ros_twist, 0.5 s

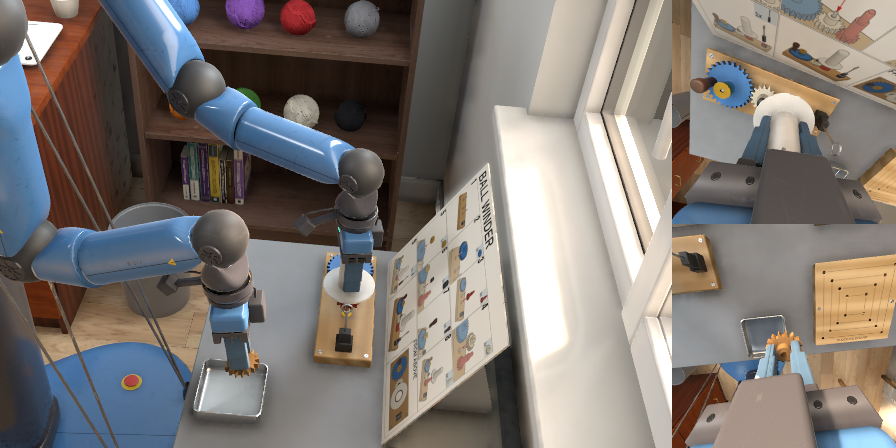R 386 -303 166, 10 -3 -99, 0 -100 3, 21. L 557 -79 117, 0 0 -100, 10 -100 0, 38. Base. Camera 466 -1114 1124, 4 76 -65, 100 -1 6

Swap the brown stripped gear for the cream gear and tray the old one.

right_twist: {linear: {x: 0.000, y: 0.000, z: 0.000}, angular: {x: 0.00, y: 0.00, z: 0.00}}
right_gripper: {position: 0.000}
left_twist: {linear: {x: 0.000, y: 0.000, z: -0.026}, angular: {x: 0.00, y: 0.00, z: 0.00}}
left_gripper: {position: 0.000}
cmd_vel: {linear: {x: 0.000, y: 0.000}, angular: {z: 0.000}}
